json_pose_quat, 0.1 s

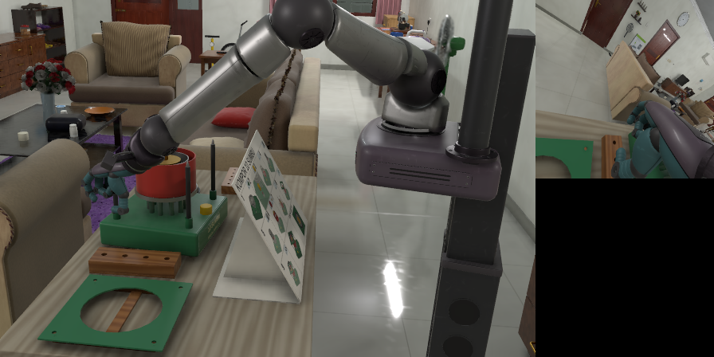R 650 258 188, 18 -3 -98, 96 -23 19, 28, tips 16 17 107, 16 77 108, 6 44 74, -10 40 66, -21 39 59. Base. Camera -3 1185 666, 28 -89 -35, -95 -31 3
{"arm": {"position": [0.650, 0.258, 0.188], "rotation": [0.070, 0.781, 0.618, 0.063], "gripper": 0.028, "thumb": [0.016, 0.017, 0.107], "index": [0.016, 0.077, 0.108], "middle": [0.006, 0.044, 0.074], "ring": [-0.010, 0.040, 0.066], "little": [-0.021, 0.039, 0.059]}, "base": [0.000, 0.000, 0.000]}

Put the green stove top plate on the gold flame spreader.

{"arm": {"position": [0.658, 0.308, 0.133], "rotation": [0.077, 0.737, 0.667, 0.072], "gripper": 0.029, "little": [-0.021, 0.039, 0.060]}}
